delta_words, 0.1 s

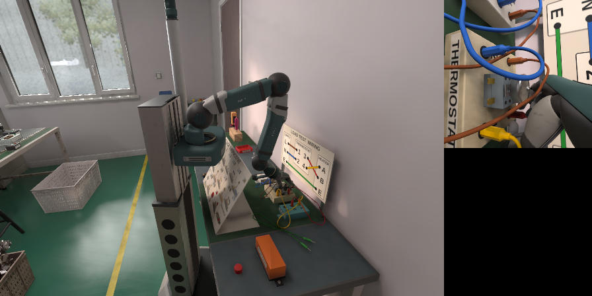R 317 648 881, 41 81 -42, 72 0 70, 15, tips 18 25 107, 17 67 108, 7 43 72. Base. Camera 1491, -2 40 92, 100 4 0

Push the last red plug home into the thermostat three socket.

R right 3 down 3 near 1 tipaway 0 close 1t500502500i500500500m499503509 B500500500
